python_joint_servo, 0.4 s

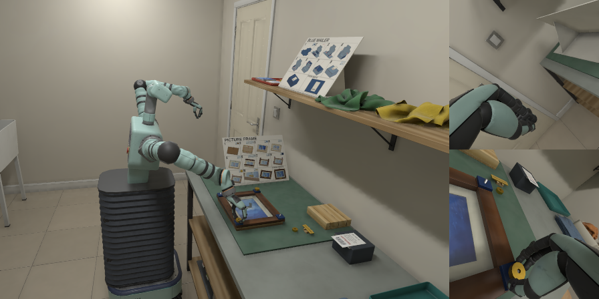R joints -36 110 18 109 74 -64 115, 404 -561 898, 0 0 -100, 55 -83 0, 24, tips 13 22 104, 20 59 106, 4 57 105. L joints 36 140 -18 120 139 -53 35, 411 362 1155, 1 0 -100, -100 3 -1, 0, tips 12 -36 104, 20 -41 105, 6 -43 105. Torso joints 220. Base. Camera -44 -1661 1635, 30 90 -33, 95 -30 5
right.servo_j([-0.635, 1.921, 0.309, 1.895, 1.286, -1.110, 2.006])
right.gripper.move(0.024)
right.move_thumb(0.013, 0.022, 0.104)
right.move_index(0.020, 0.059, 0.106)
right.move_middle(0.004, 0.057, 0.105)
left.servo_j([0.627, 2.445, -0.314, 2.100, 2.424, -0.924, 0.617])
left.gripper.move(0.000)
left.move_thumb(0.012, -0.036, 0.104)
left.move_index(0.020, -0.041, 0.105)
left.move_middle(0.006, -0.043, 0.105)
torso.move(0.220)
base.move(0.000, 0.000, 0.000)

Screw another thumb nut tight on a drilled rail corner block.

right.servo_j([-0.666, 1.644, 0.458, 1.775, 1.587, -0.703, 0.561])
right.gripper.move(0.025)
right.move_thumb(0.013, 0.020, 0.104)
right.move_index(0.020, 0.059, 0.105)
right.move_middle(0.005, 0.057, 0.105)
left.servo_j([0.621, 2.443, -0.310, 2.097, 2.422, -0.923, 0.618])
left.move_thumb(0.012, -0.039, 0.103)
left.move_index(0.019, -0.040, 0.105)
left.move_middle(0.006, -0.041, 0.104)
